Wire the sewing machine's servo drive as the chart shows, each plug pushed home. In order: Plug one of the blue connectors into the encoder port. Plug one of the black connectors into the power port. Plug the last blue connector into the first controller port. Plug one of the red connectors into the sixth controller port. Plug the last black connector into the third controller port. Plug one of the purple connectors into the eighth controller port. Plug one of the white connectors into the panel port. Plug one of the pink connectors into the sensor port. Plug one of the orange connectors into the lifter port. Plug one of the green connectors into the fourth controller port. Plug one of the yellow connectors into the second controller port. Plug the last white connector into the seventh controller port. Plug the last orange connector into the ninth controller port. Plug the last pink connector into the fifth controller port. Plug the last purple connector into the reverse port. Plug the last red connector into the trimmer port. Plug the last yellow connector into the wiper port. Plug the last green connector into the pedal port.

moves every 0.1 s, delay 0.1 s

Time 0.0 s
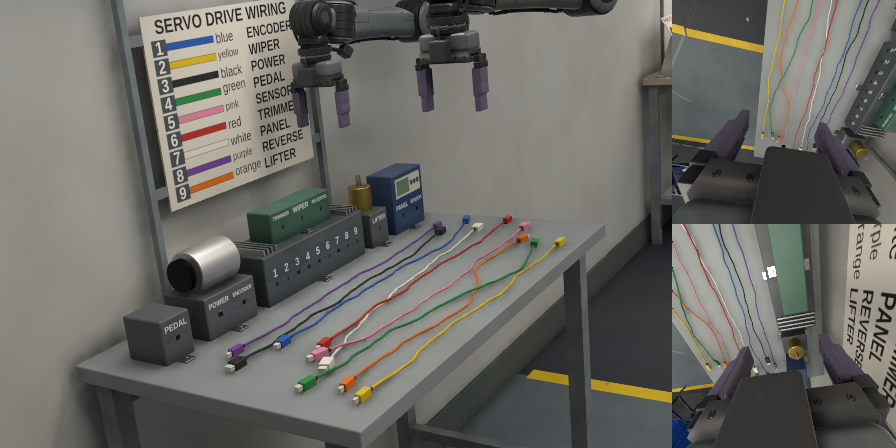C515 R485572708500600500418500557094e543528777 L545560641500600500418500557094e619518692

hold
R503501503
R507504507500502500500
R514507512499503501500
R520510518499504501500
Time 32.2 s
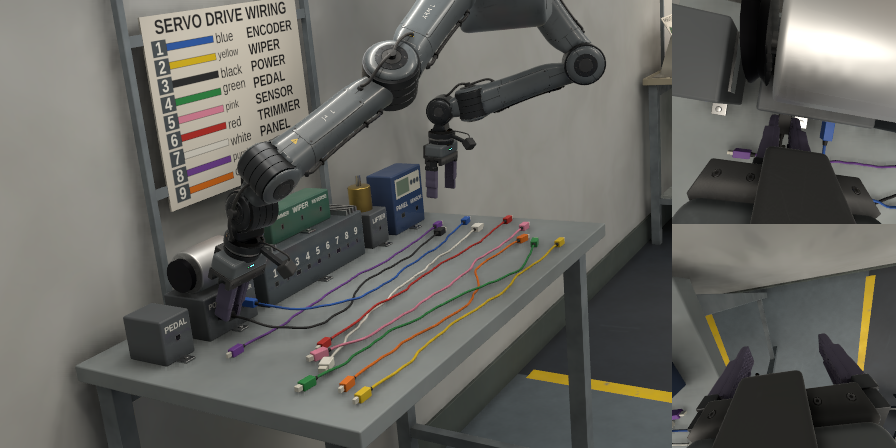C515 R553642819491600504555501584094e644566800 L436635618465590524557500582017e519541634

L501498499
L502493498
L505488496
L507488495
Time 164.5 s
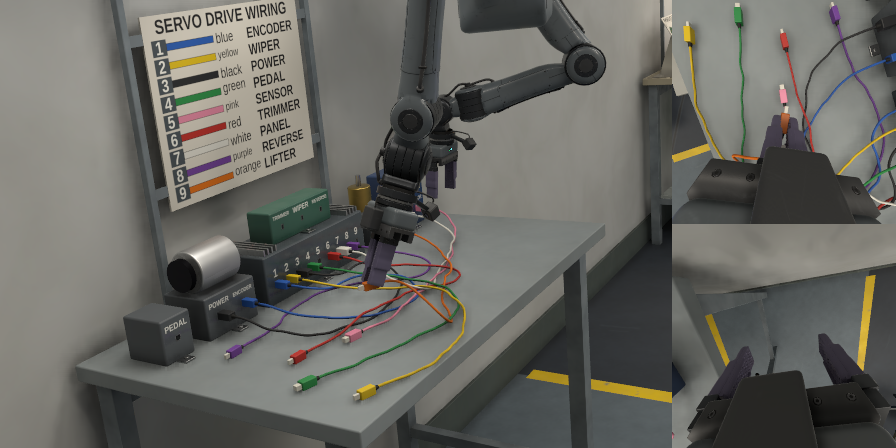C515 R553642819492600504555501584094e644566800 L501624609462591482458500591011e538485609

L513502553500518500500
L513502552500518500500
L512502552500518500500
L512502552501518500500
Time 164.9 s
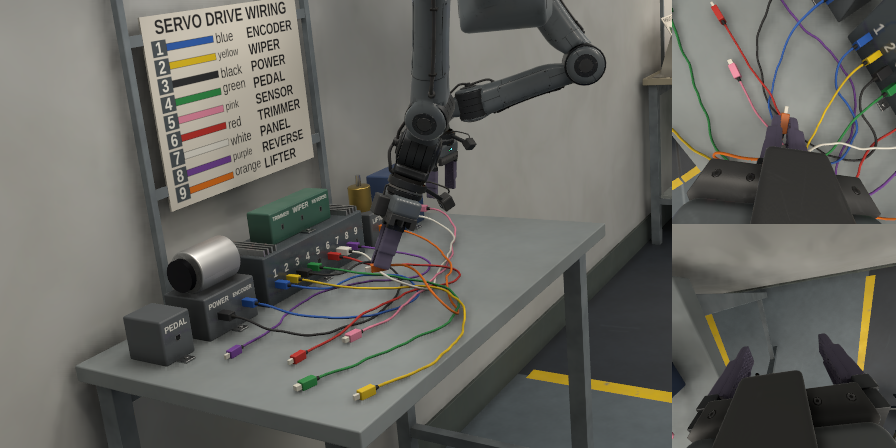C515 R553642819492600504555501584094e644566800 L506624633459591493485501599011e538489609

L513502552501519500500
L513501553500519500500
L513501554500518500500
L513502553501517500500
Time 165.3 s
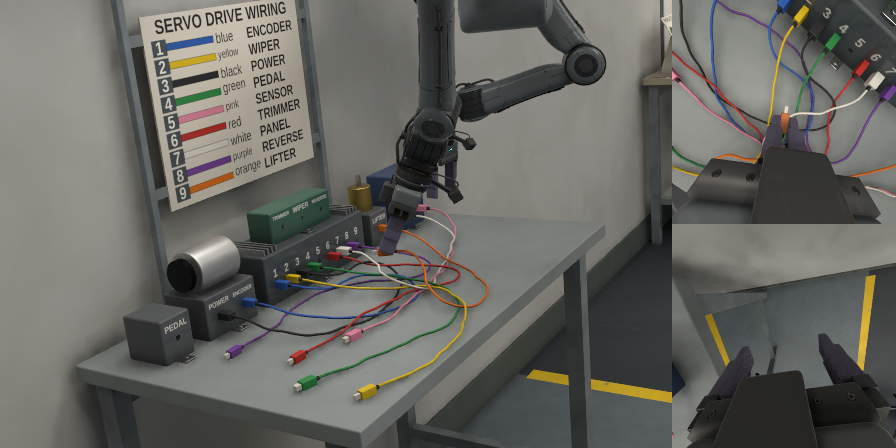C515 R553642819492600504555501584094e644566800 L510625657459591506514500599011e539496608

L513502553501516500500
L511503553500516500500
L507504553500515500500
L501508553500514500500
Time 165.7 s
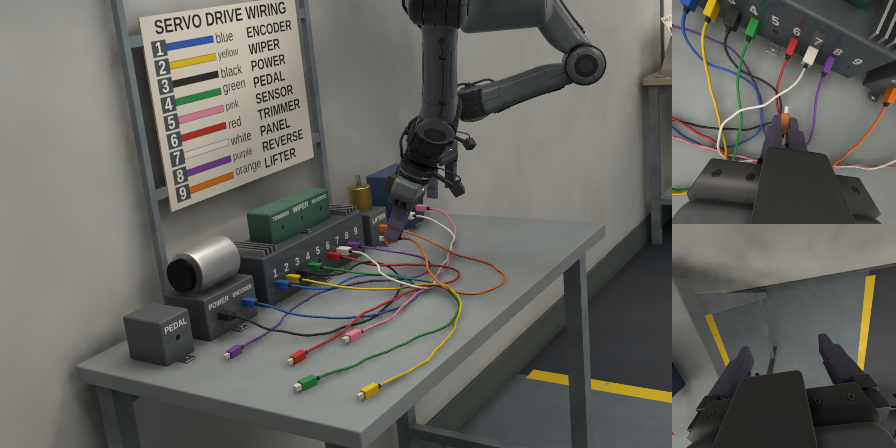C515 R553642819492600504555501584094e644566800 L514626681461591516539500592011e540509609

L495511550500513500500
L489512541501510500500
L486513530501507500500
L488511520500505500500
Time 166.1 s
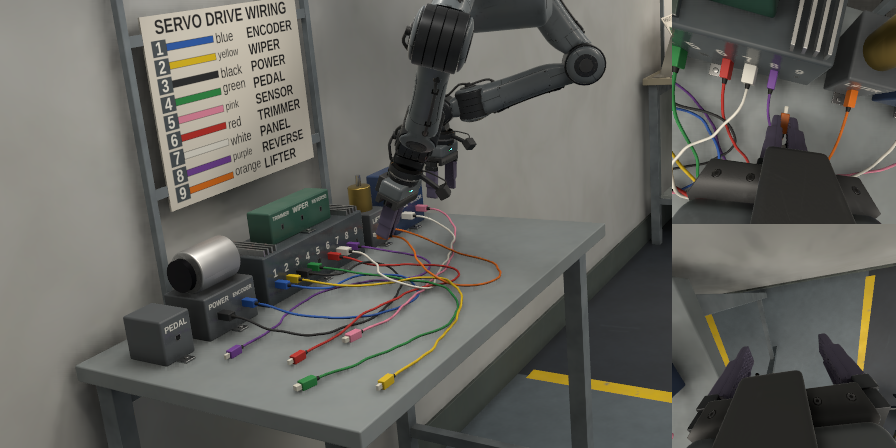C515 R553642819492600504555501584094e644566800 L509631701464590523554500584011e539527614

L491507513
L494504508
L496503503
L498501501
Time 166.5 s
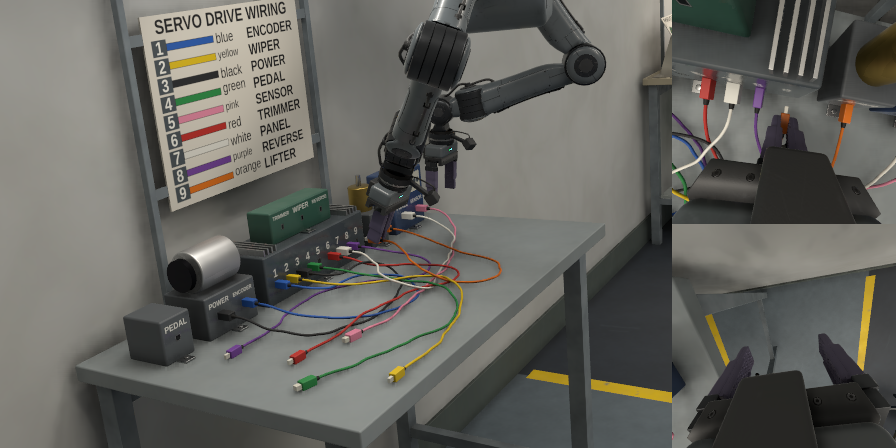C515 R553642819491600504555501584094e644566800 L505634706465591524557500582011e537534618

hold
hold
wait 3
Le507504500
Le516507498
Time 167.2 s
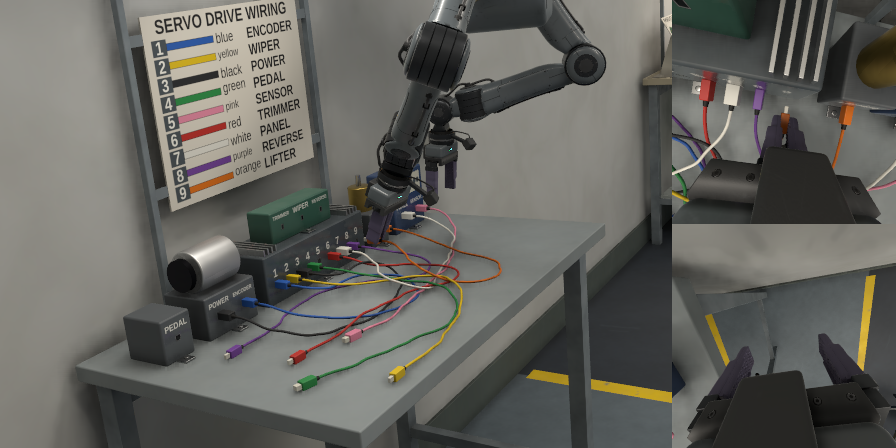C515 R553642819492600504555501584094e644566800 L505634706465591524557500582011e537534619

L501500500e520509498
Le521510499
Le522511499
Le523511500
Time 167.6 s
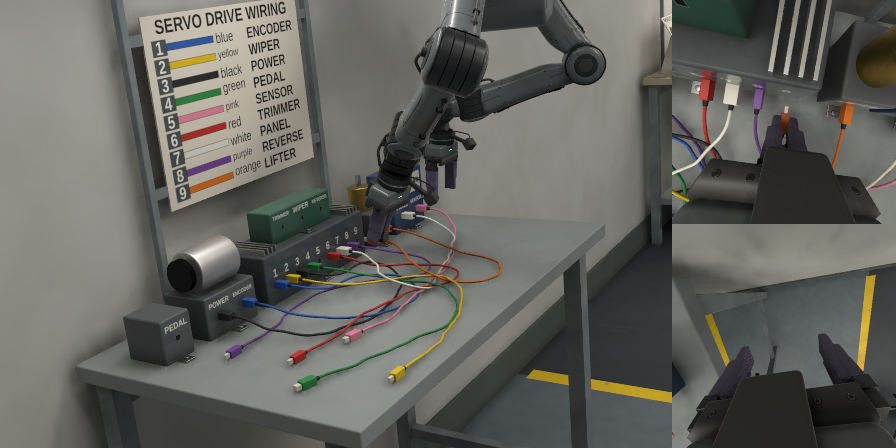C515 R553642819492600504555501584094e644566800 L505634706465591524557500582011e545538618

Le525512502
Le528513503
Le530514505
Le532515508
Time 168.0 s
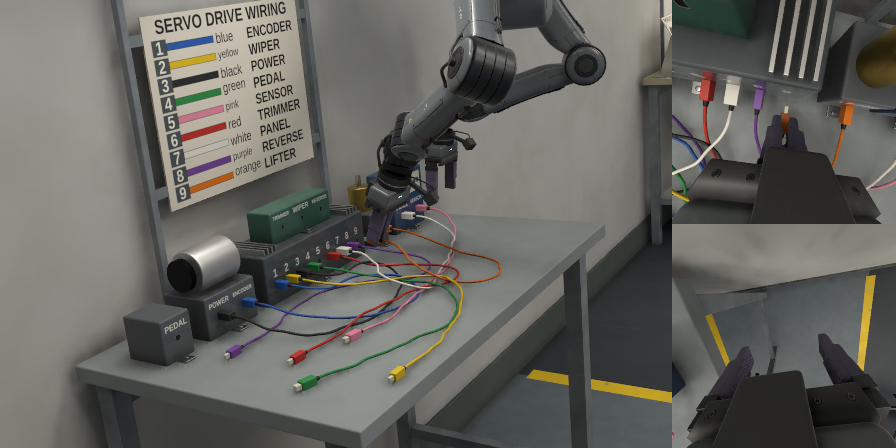C515 R553642819491600504555501584094e644566800 L505634706465591524557500582011e556543619

Le534516511
Le535516514
Le536517517
Le537517520
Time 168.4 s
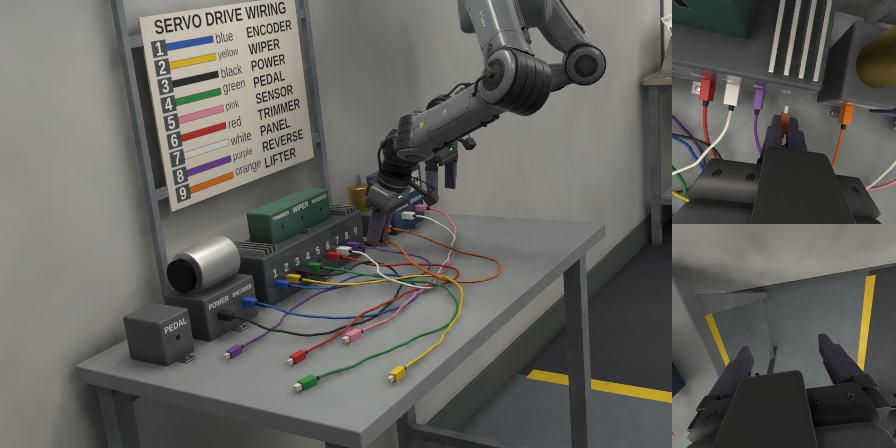C515 R553642819492600504555501584094e644566800 L505634706465591524557500582011e571550624

Le537517524
Le536516528
Le529513526
hold
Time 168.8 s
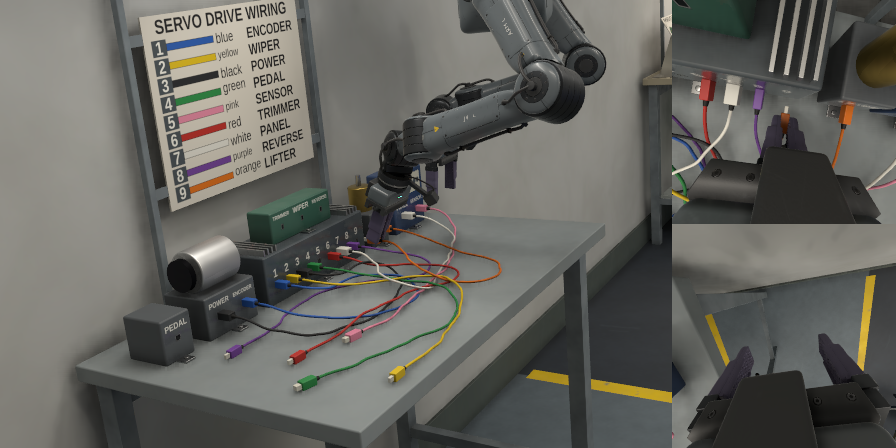C515 R553642819492600504555501584094e644566800 L505634706465590524557500582011e587557636

hold
hold
hold
hold
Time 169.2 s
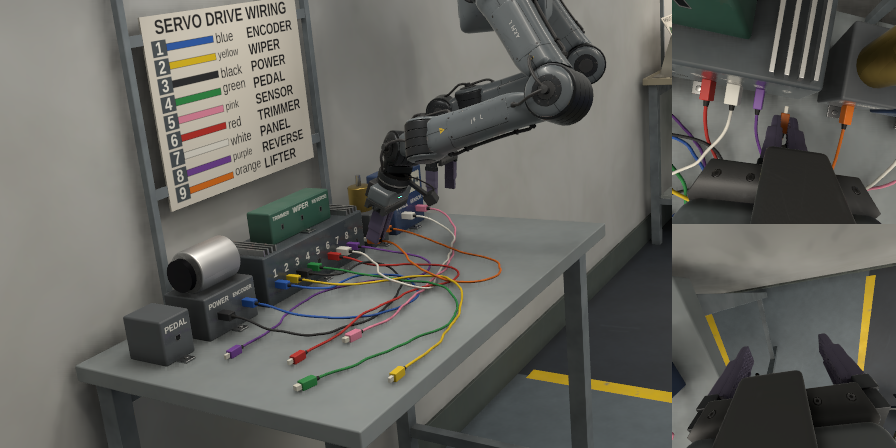C515 R553642818491600504555501584094e644566800 L505634706465591524557500582011e591558639

L496501500501500501500
L492501501501500502500
L492501502
L493500504
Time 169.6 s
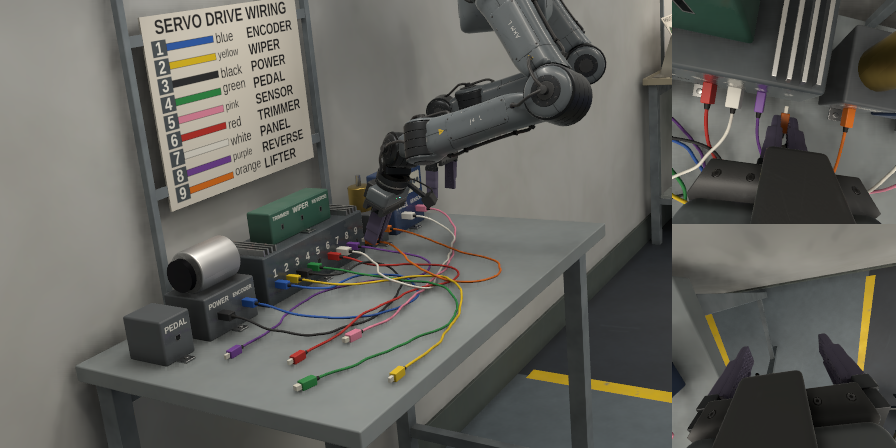C515 R553642819492600504555501584094e644566800 L503635706464590525557500582011e590559639

L494500505
L494500505
L494499504
L493498505
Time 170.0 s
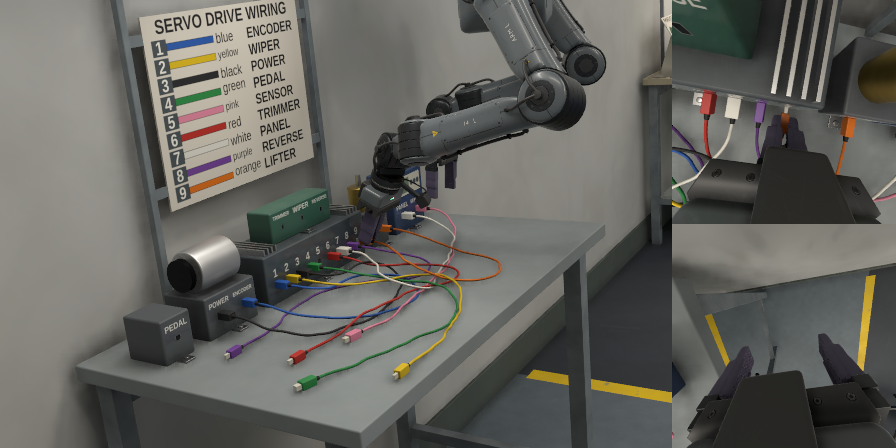C515 R553642819492600504555501584094e644566800 L501635707464590525557500582011e587561641

L493498505
L493497505
hold
hold
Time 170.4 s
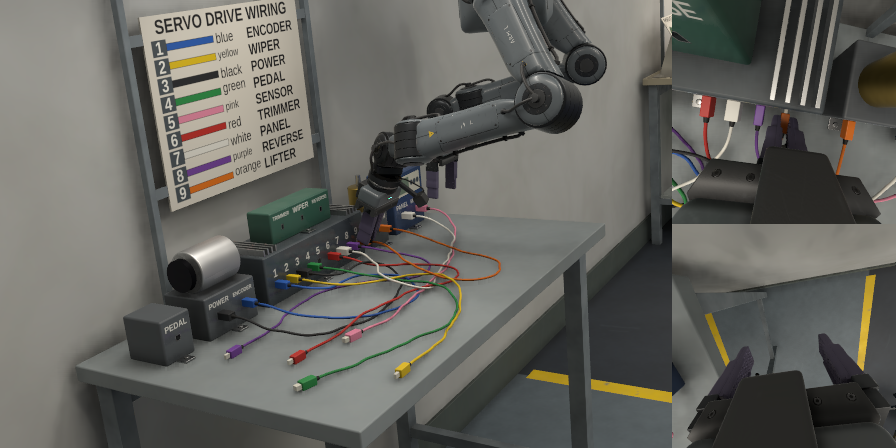C515 R554642818492600504555501584094e644566800 L500635708465591524557500582011e586562642

L494498504502500502500
hold
hold
L492498506503500503500
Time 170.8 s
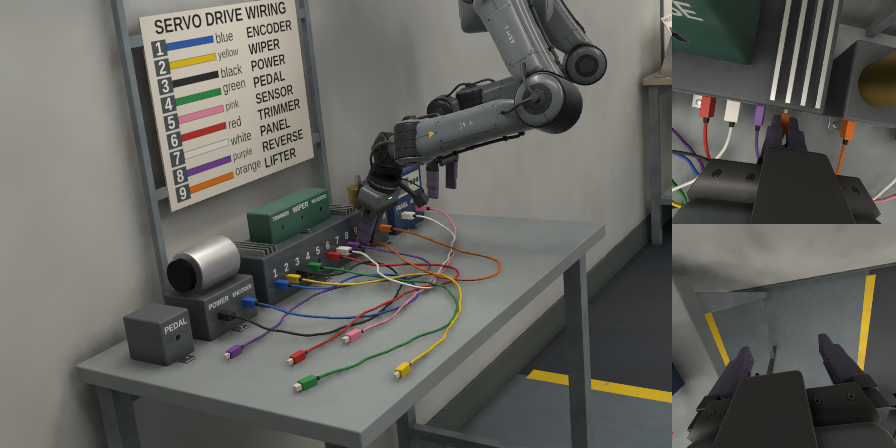C515 R554642818492600504555501584094e644566800 L500635708465590524557500582011e586562642

L490499507503500504500
L488499509503500504500
L488498509503500503500
hold
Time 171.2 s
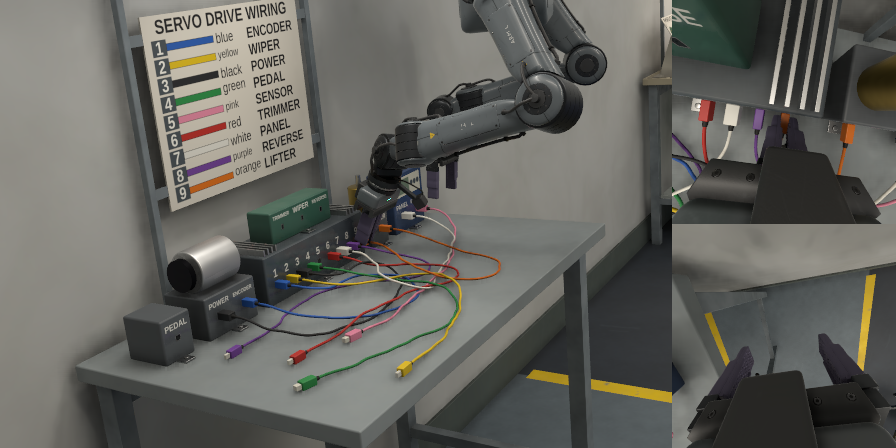C515 R554642818492600504555501584094e644566800 L499635709463589526557500582011e586562642

L490498507
L495499504501499501500
L500499500500499500500
L501499499500500500500
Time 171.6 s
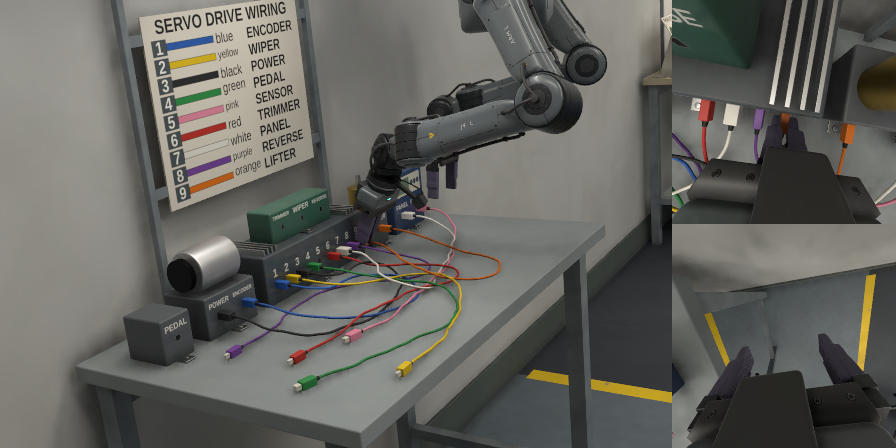C515 R553642818492600504555501584094e644566800 L499635709463590525557500582011e586562642

hold
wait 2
L501499499500500500510
L501499499500500500506
hold
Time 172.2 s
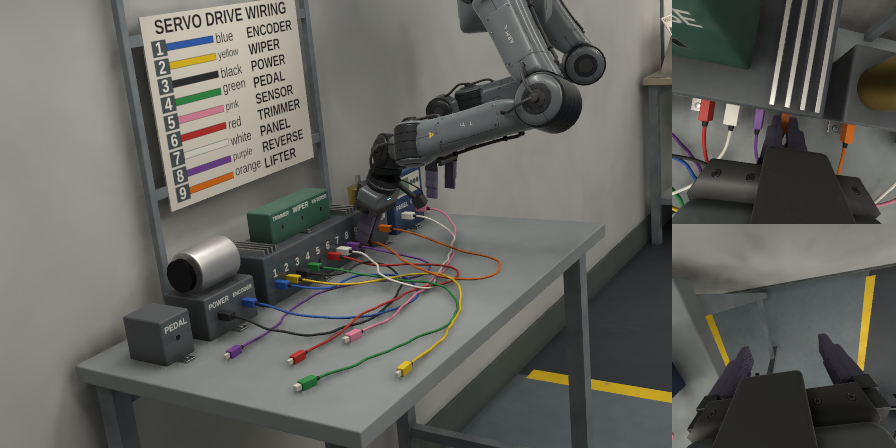C515 R553642819491600504555501584094e644566800 L499635709463590525557500582011e586562641

hold
L501499499
L503494498
L506486495
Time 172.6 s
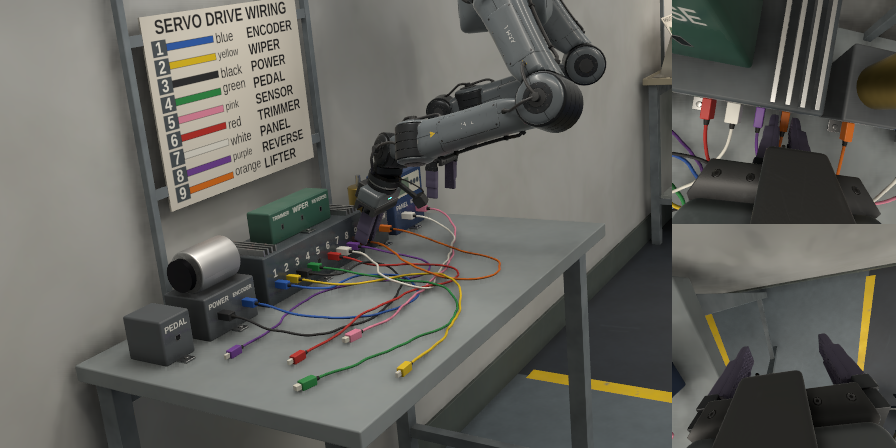C515 R553642819492600504555501584094e644566800 L499634708463590525557500582017e587562641

L510477489500497500500
L511472482500494500500
L506476468500490500503
L499484455500486499500e518479487
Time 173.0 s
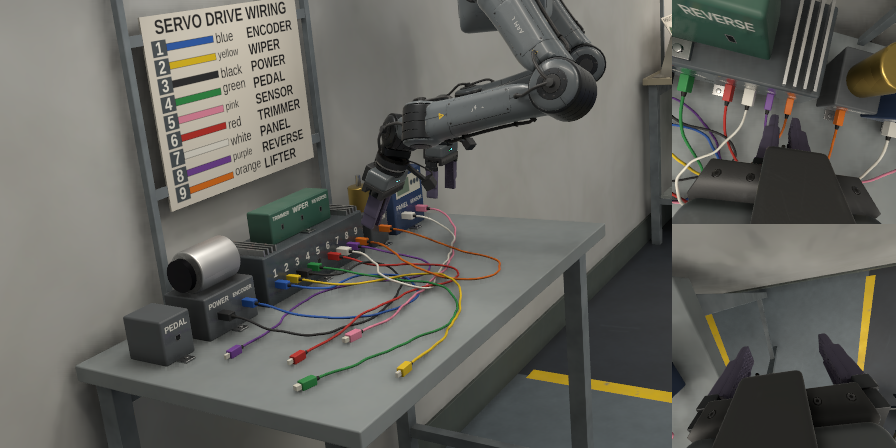C515 R553642819492600504555501584094e644566800 L504624702462590523551500586017e592556637

L493491449500484499500
L489496449500483500505
L488499451499482500500
L489500453499482500500
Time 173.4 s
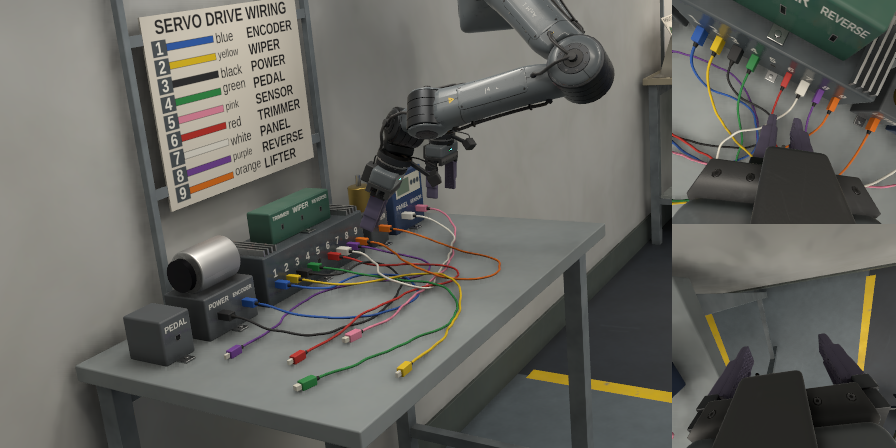C515 R553642819492600504555501584094e644566800 L502620679458590513528500596022e599548633

L490500455500482500500
L490500455500482500500
L490500456499482499500
L490501457499482499503
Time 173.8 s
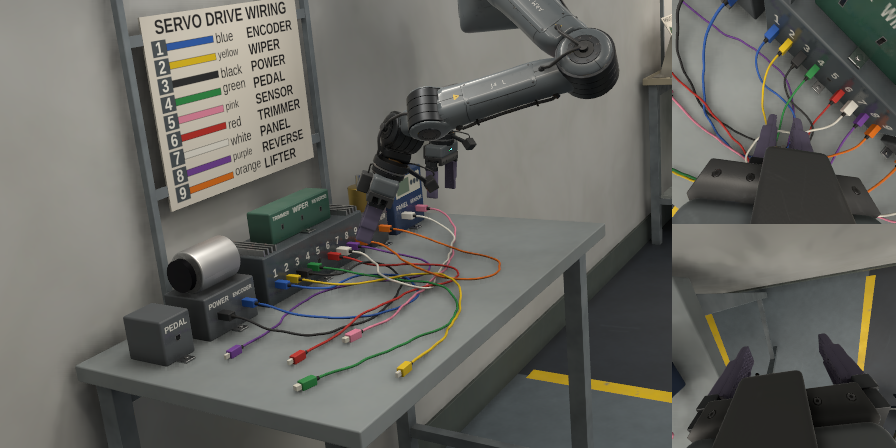C515 R553642819492600504555501584094e644566800 L499620659456590500500500600022e602546632

L490500457500482500500
L491500456500482500500e495502498
L490500455500482500500e492502497
L490500454500482500500
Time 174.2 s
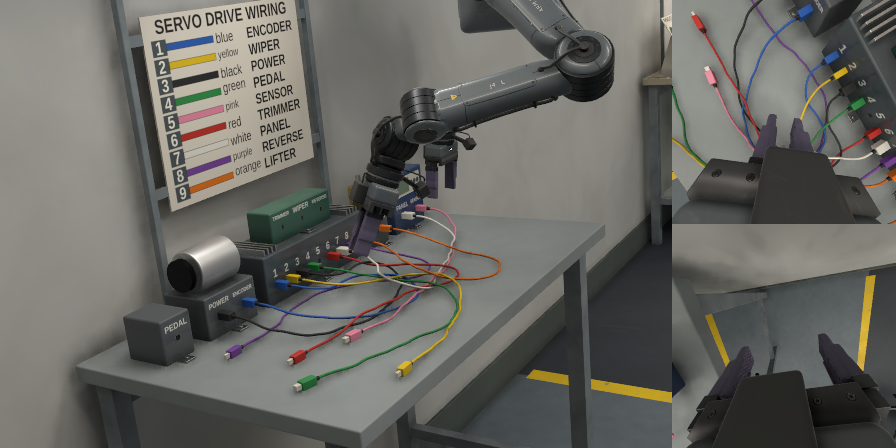C515 R553642819492600504555501584094e644566800 L495621639459590489473500596025e600546632

L491503454500482499500
L491507453499482499500
L490512452499483500500
L492518454500484500500e484506499
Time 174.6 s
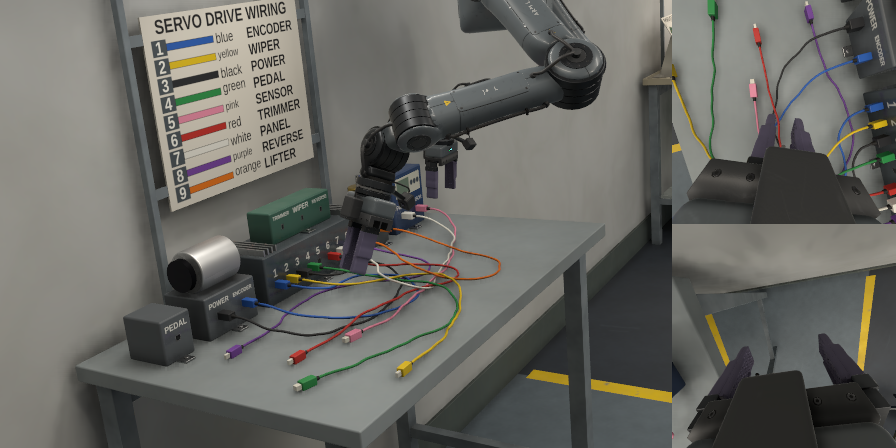C515 R553642819491600504555501584094e644566800 L492623617464591478447500585025e595549632

L495522464500487500500e485505499
L496522474500491500500
L498518483500494500500
L499513489499497500500
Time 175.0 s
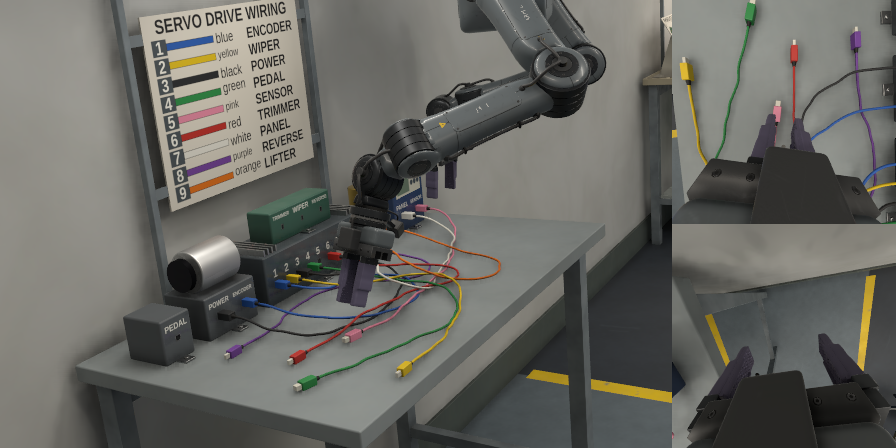C515 R553642819492600504555501584094e644566800 L491632602469591472433499574025e589552631

L499508494499499500500
L500504496
hold
hold
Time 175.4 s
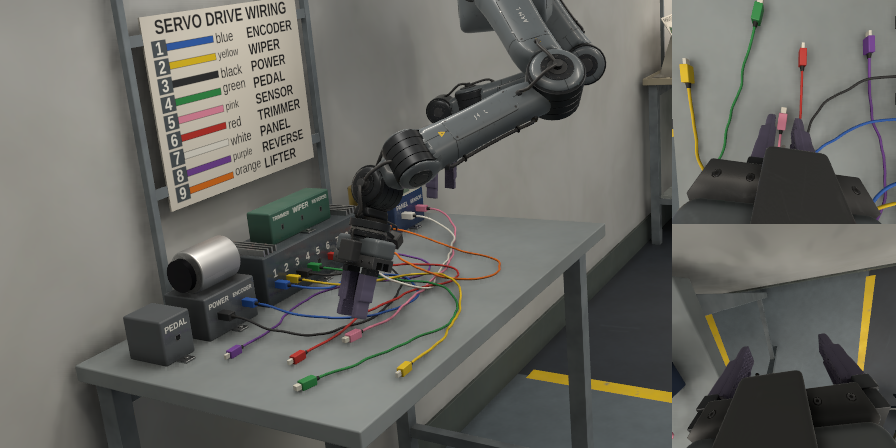C515 R553642819491600504555501584094e644566800 L491635600469591471431500573025e587553631

hold
L501506500500499500500
L501512500500498500500
L500515501500497500500
L500515501
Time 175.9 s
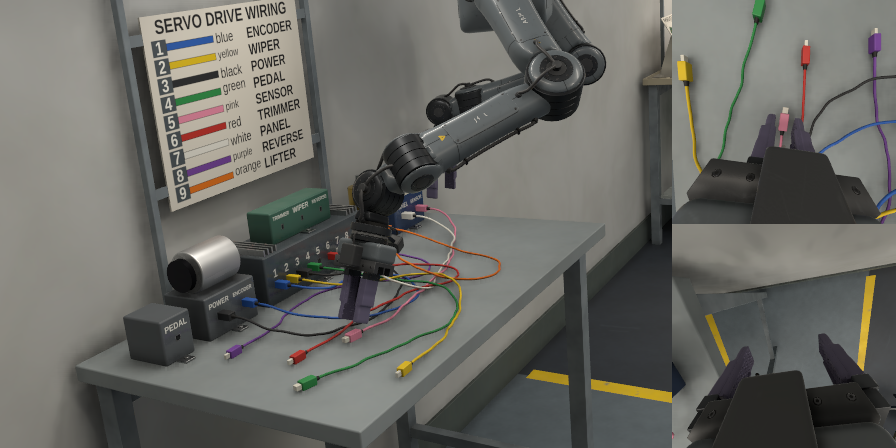C515 R553642819492600504555501584094e644566800 L491638599470591470430500572025e586553632

L500512500
L501507500
L500503500
hold
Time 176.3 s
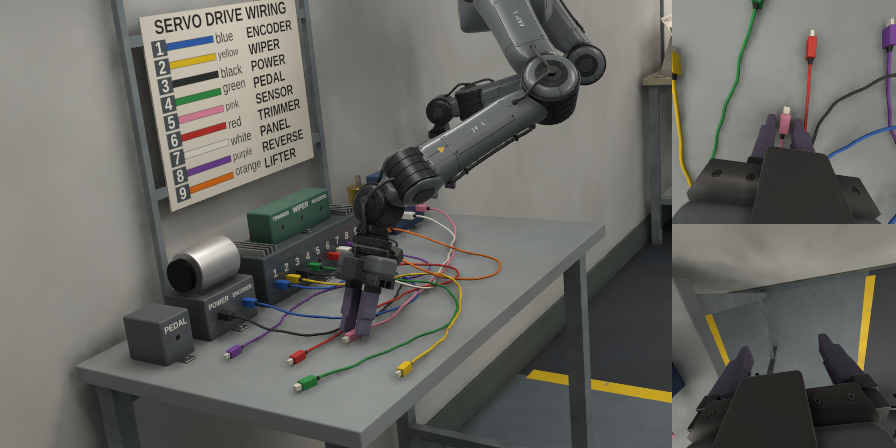C515 R553642819492600504555501584094e644566800 L491643600470591470429500571025e585555633

hold
L500500500500500500475
hold
hold
hold
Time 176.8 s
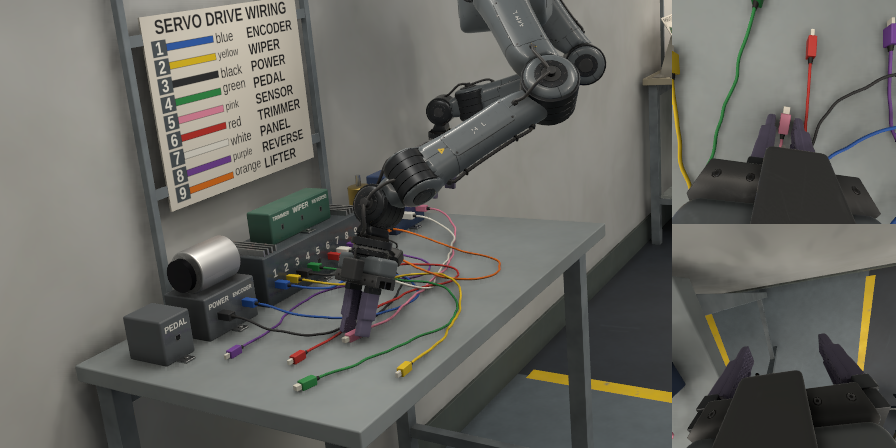C515 R553642819492600504555501584094e644566800 L491643600470591470429500571021e585555633

hold
hold
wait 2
L500493501
L500484503500501500500
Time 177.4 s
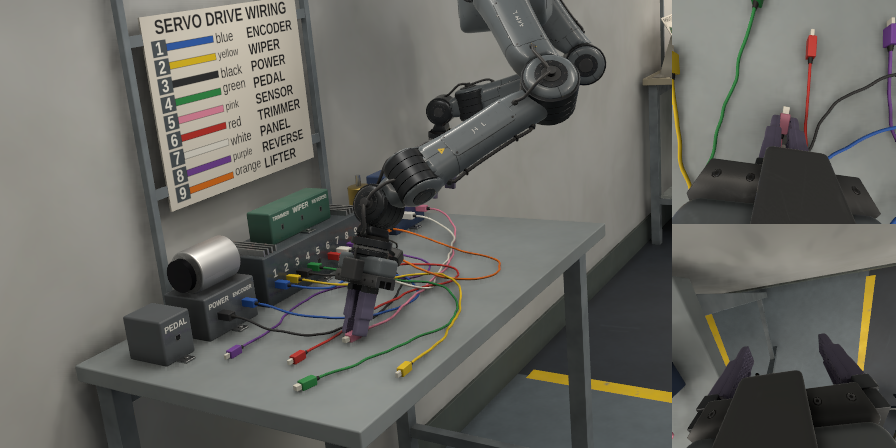C515 R553642819492600504555501584094e644566800 L491643600470591470429500571013e585555633

L500475506500505500500e507492494
L500470510500510500500e509488491
L501472520500514500500e511488493
L503479530501516500500e512490495
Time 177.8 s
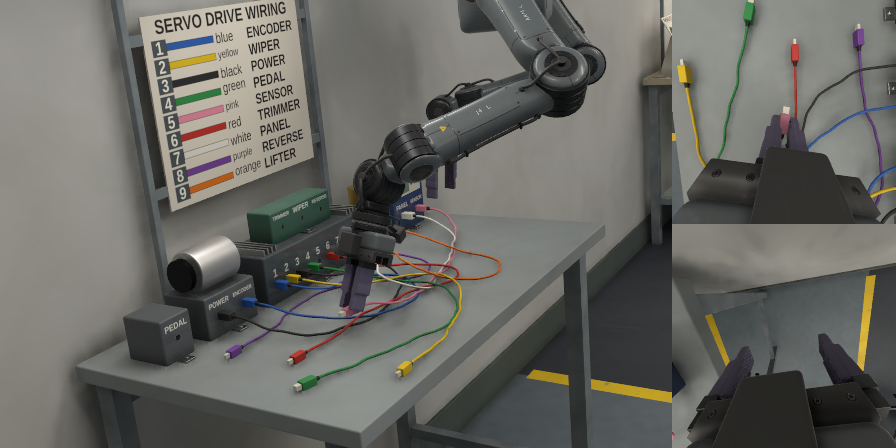C515 R553642818492600504555501584094e644566800 L491631604467590473437500578013e589552631

L505488535501517500500e511491497
L505494535500517500500
L505498533500517500500
L505501532500517500500
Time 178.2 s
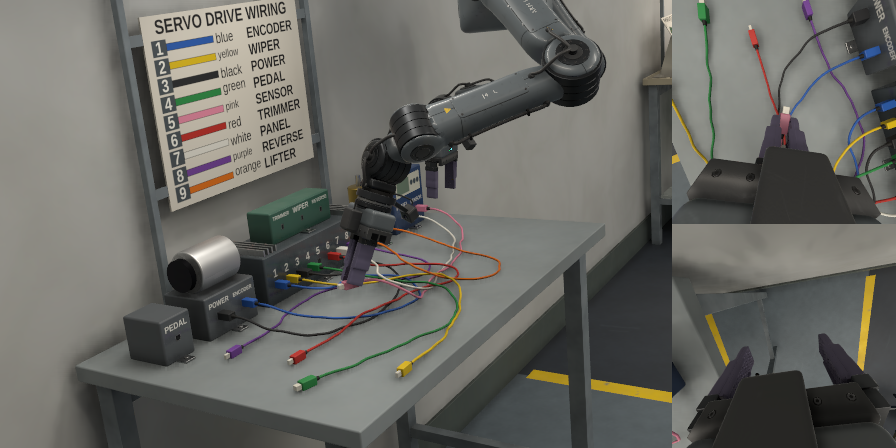C515 R553642819492600504555501584094e644566800 L492626619461591483460500591013e594547629

L504501532500518500500
L505502531500518500500
L505502530501517500500
L505501530501517500500
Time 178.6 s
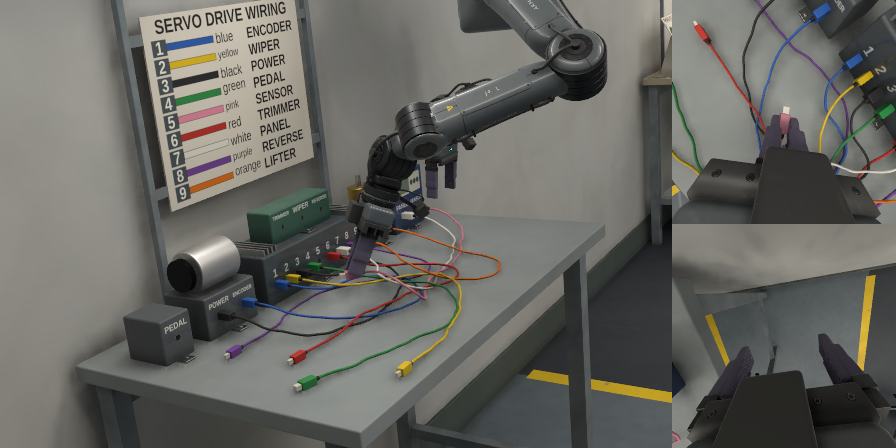C515 R553642819492600504555501584094e644566800 L493627633458591494486501599013e596545629

L505501531500517500500
L505501531500517500500
L505502532500518500500e493496494
L504503532500518500500e490496493
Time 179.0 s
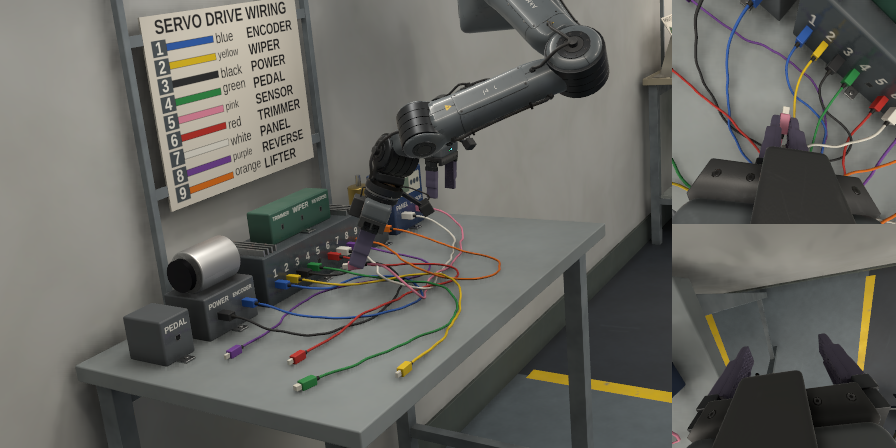C515 R553642819492600504555501584094e644566800 L495628647458591505513500599013e596544627

L501503533501517500500e487501496
L498504535501517500500
L495507535500517500500
L491508534500516499500
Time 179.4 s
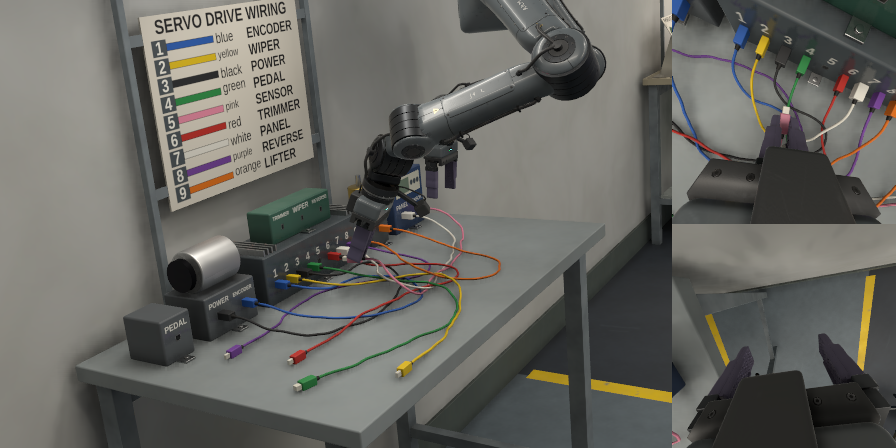C515 R553642819492600504555501584094e644566800 L494629662461590517539500592013e591544625

L487508530500514499500
L485508525500511500500
L488507517500506500500
L491505511500502500500
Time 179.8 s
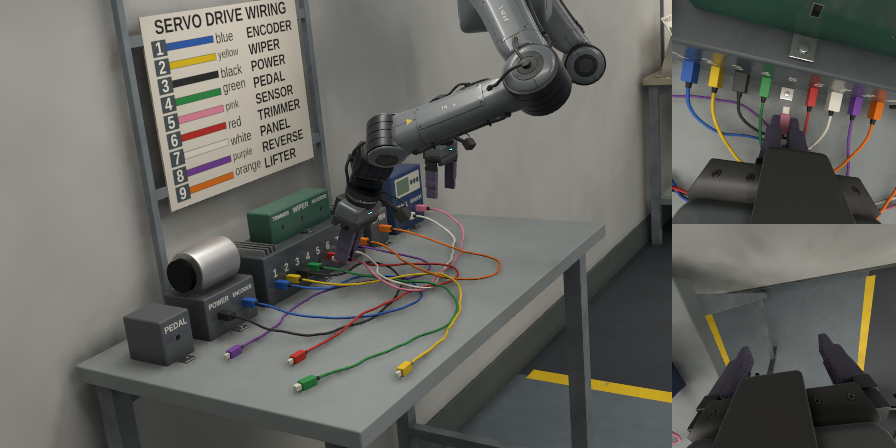C515 R553642819491600504555501584094e644566800 L487633675465591523556500583013e579549625

L494503506
L497502503
hold
L500500501
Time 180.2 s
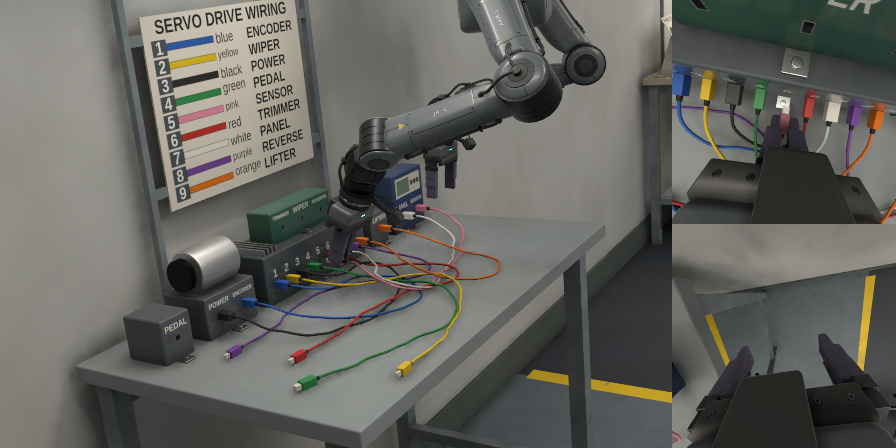C515 R553642819491600504555501584094e644566800 L485635677465591524557500582013e575552627

hold
hold
L496501501500501500500
L493501502
L492500503
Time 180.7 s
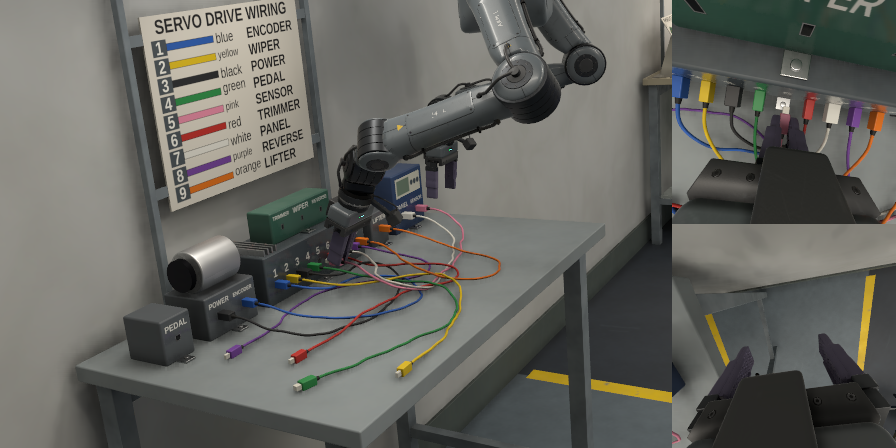C515 R553642819492600504555501584094e644566800 L484635677466591524557500582013e574552627

L493500503
L493500504
L494500505
L494499505
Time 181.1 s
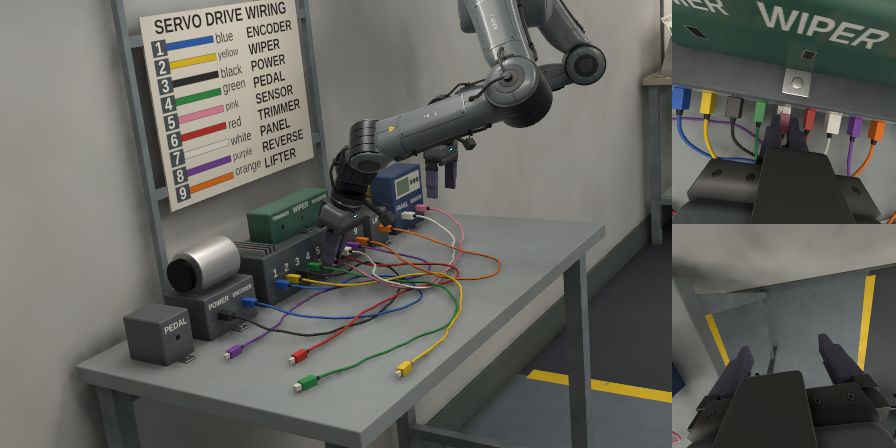C515 R553642819492600504555501584094e644566800 L481635679466591524557500582013e571554628

L494498505
L494498505
L494498505
hold
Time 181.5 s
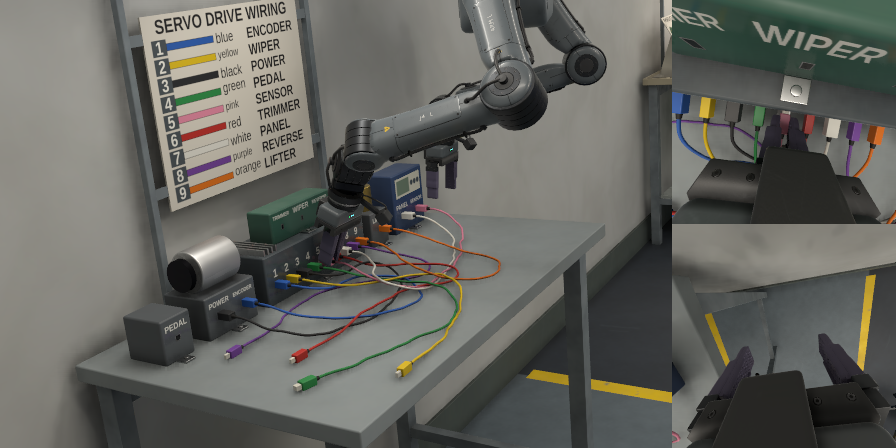C515 R553642818492600504555501584094e644566800 L480635679467591523557500582013e569555629

hold
L493499506502500503500
L491500507503500504500
L489500509504500504500
L488499510
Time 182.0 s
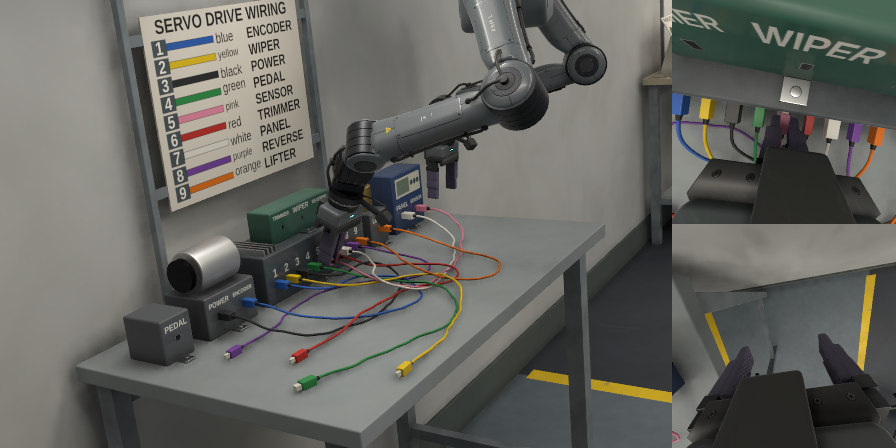C515 R554642818492600504555501584094e644566800 L480635680465591524557500582013e569555629

L490499508
L491499507
L496499503501500501500
L501500500499500499500
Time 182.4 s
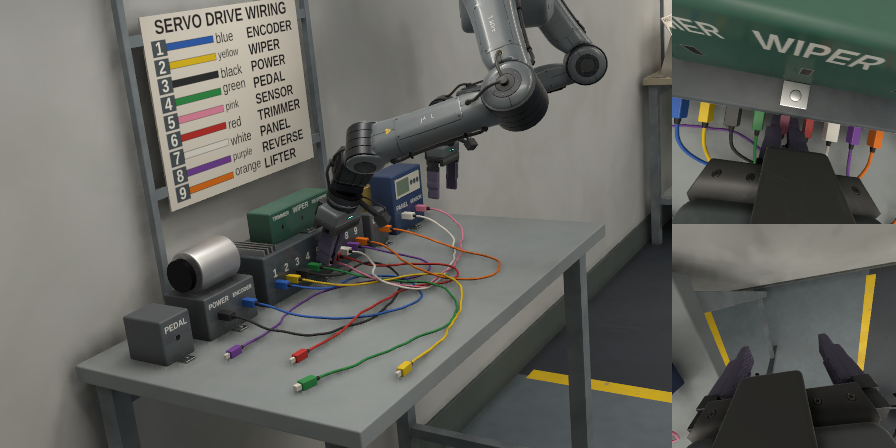C515 R554642818492600504555501584094e644566800 L479635680465590525557500582013e569556630

L502500499
hold
hold
hold
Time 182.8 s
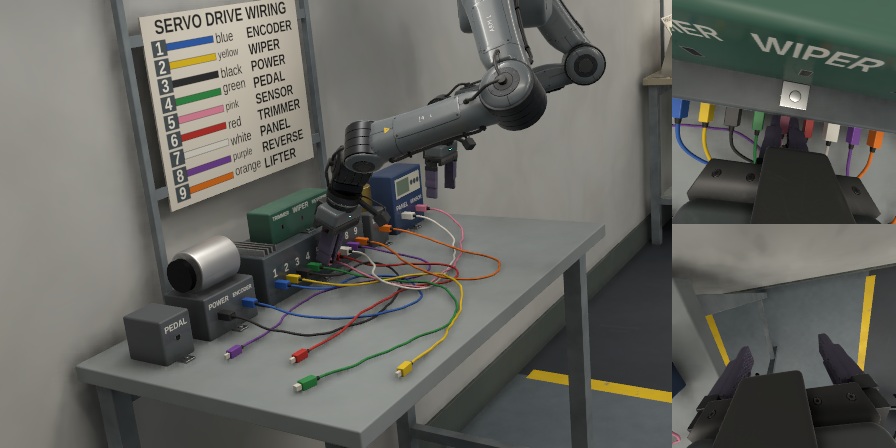C515 R553642819492600504555501584094e644566800 L479635680465591524557500582013e569555629

L501500499500500500510
L502500499500500500506
hold
L501500499
L500499499
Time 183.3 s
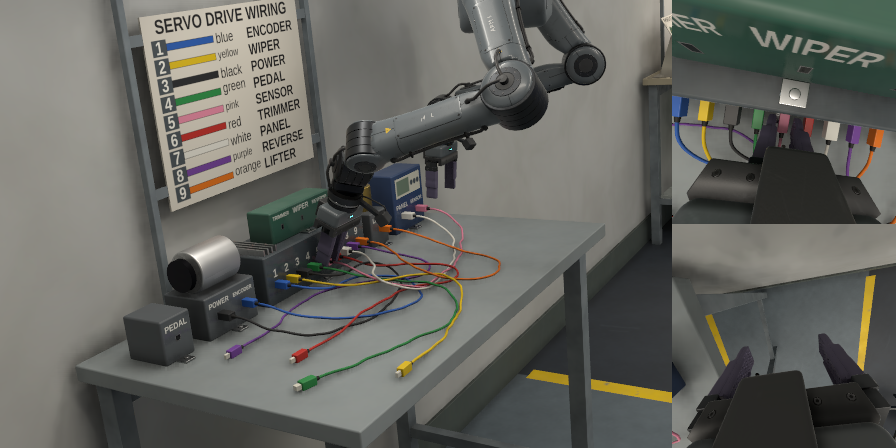C515 R553642819492600504555501584094e644566800 L479635680465591524557500582023e570555629

L503493498
L507487494
L509479488500497499500
L508473481500492499500
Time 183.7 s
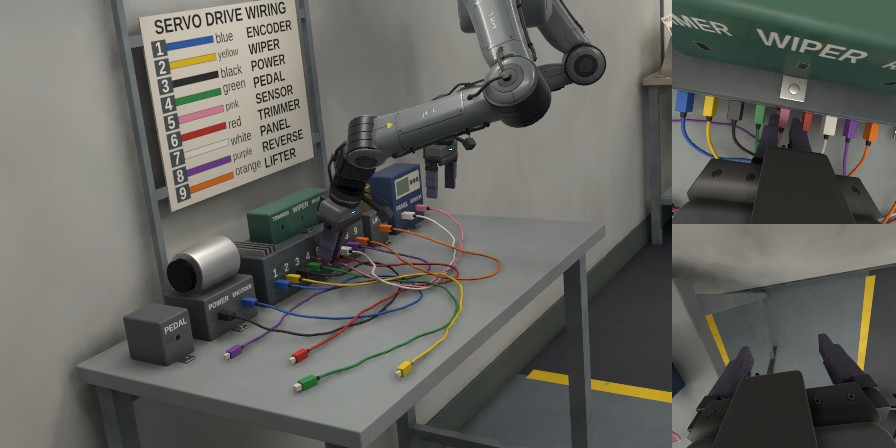C515 R553642819492600504555501584094e644566800 L481632679465591524557500582019e571553627

L497477471500487500500
L486486464500484500500
L480492463500483500500
L478497466500482500503
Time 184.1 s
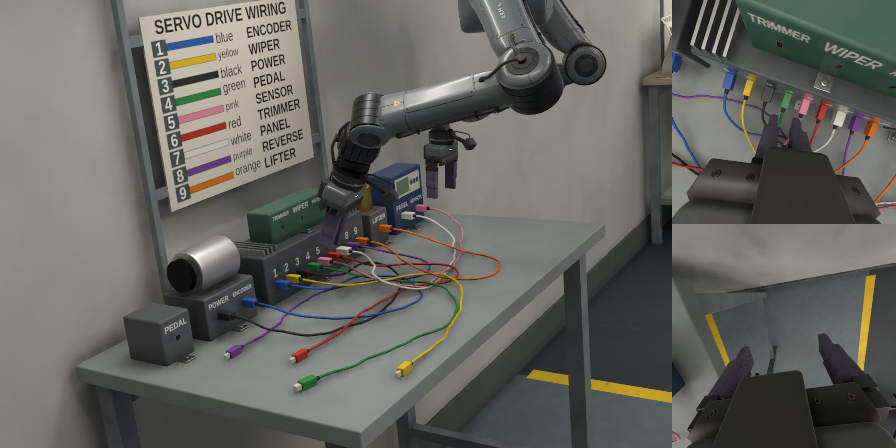C515 R553642819492600504555501584094e644566800 L481623666462591517541500591019e575548623

L479499469500482500500
L480500470500482500500
L480500470499482500500
L481500471499482500500
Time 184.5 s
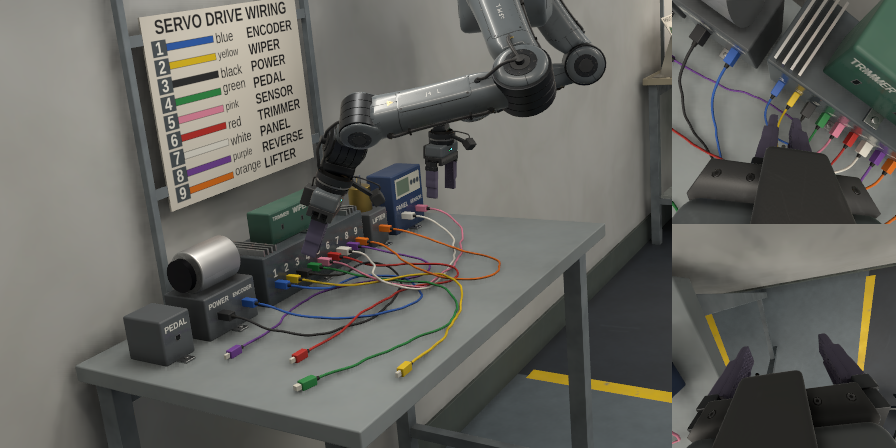C515 R553642819491600504555501584094e644566800 L472622651459591507515499599019e573549624

L481500472500483501500
L482500472500483501500
L482500472500482500500
L482500473500482500500
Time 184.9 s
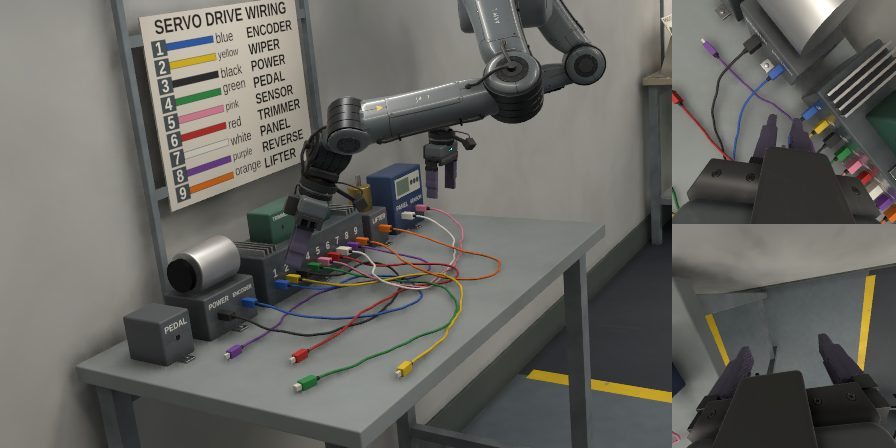C515 R553642819492600504555501584094e644566800 L464622638458591495488500599022e568551626

L482500473499482500500
L482500472499482500500
L482500471500482500500
L481501470500482500500
